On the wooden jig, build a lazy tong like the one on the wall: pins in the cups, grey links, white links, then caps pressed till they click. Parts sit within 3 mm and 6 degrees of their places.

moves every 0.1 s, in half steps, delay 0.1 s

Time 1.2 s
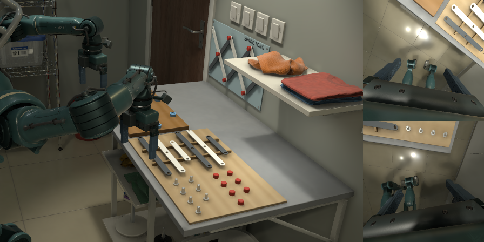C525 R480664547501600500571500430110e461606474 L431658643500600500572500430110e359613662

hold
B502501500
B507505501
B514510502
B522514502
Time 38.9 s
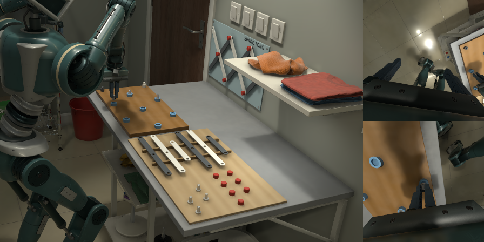C525 R438704737500600500409500458008e451594688 L358658779500600500597500474110e290631765

R499524504500498498500
R499526504
R500522502
R500512500
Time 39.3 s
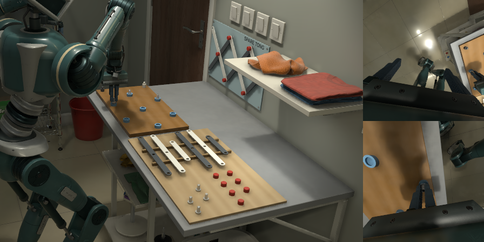C525 R438709738501600500409501458008e450597690 L358658779500600500597500474110e290631765

hold
hold
R502502500500500500511
hold
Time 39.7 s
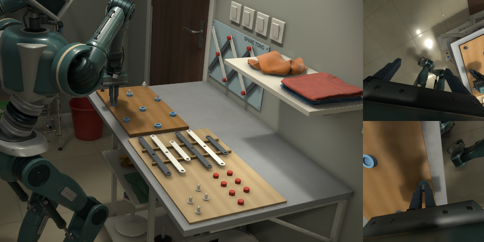C525 R438710738501600500409501458009e450598691 L358658779500600500597500474110e290631765

hold
hold
hold
hold
R505474495500500500505
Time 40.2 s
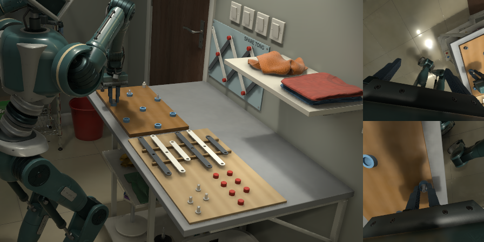C525 R438710738501600500409501458019e450598691 L358658779500600500597500474110e290631765

R514452487
R541458467
R567476444e559476444
R580490435e584492434
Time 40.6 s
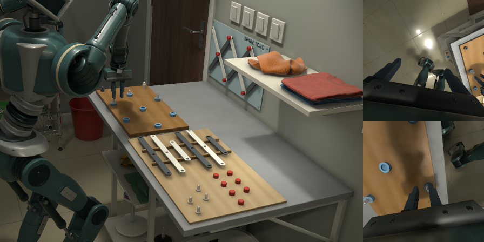C525 R445702733501600501409501458024e454592685 L358658779500600500597500474110e290631765

R584494434500498502500e596506427
R580498433e594516420
R581500431e588524410
R577502428e582530403
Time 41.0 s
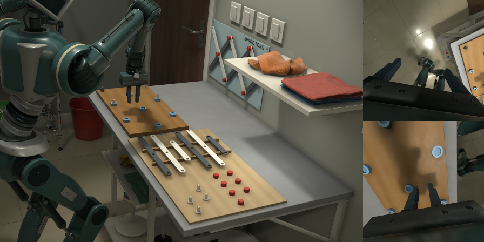C525 R463701718500600501410500457024e474592668 L358658779500600500597500474110e290631765

R574502425e570534398
R572502423e562540392
R572500425e550544389
R570500423e539548384
